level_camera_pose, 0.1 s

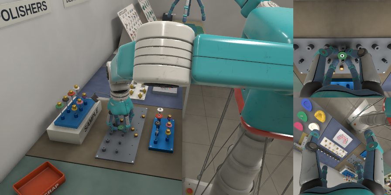R 175 159 884, 0 100 0, -26 0 -97, 126, tips 0 -73 123, 72 0 123, 0 72 123, -72 0 123. L -73 472 531, -1 100 0, -59 -1 81, 27, tips 0 20 123, 21 0 123, 0 -20 123, -20 0 123. Camera 1341, 2 55 84, 100 -4 0
R544540471500600500474500403126t500500500i500500500m500500500r500500500 L482618383499600500441499581027t500500500i500500500m500500500r500500500

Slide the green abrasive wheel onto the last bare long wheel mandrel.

L482619383499600500441499581019t500495500i495500500m500505500r505500500
